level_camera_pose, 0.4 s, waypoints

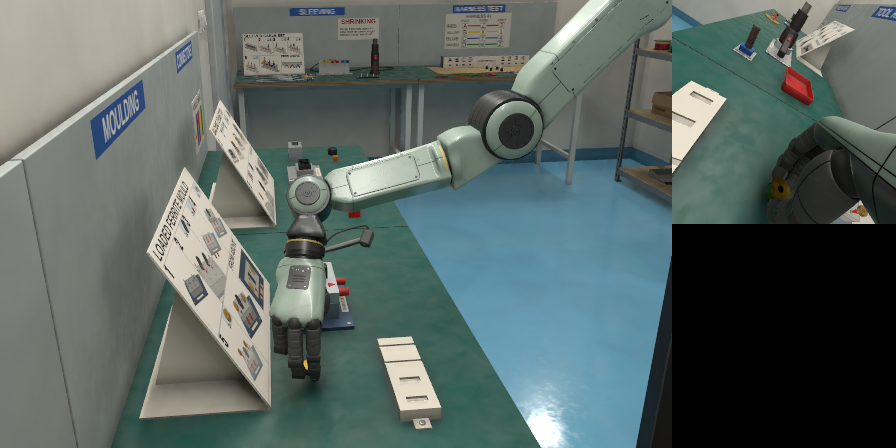R -49 564 874, 0 100 0, -16 0 -99, 21, tips 20 34 149, 31 76 150, 8 73 150, -13 48 73. Base. Camera 597, 0 35 94, 100 1 0
R488641468500600500484500401021t500500500i500500500m500500500r500500500 B500500500

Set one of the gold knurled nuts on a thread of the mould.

R488624472500600500480500402006t501515496i499491498m499492497r500502495
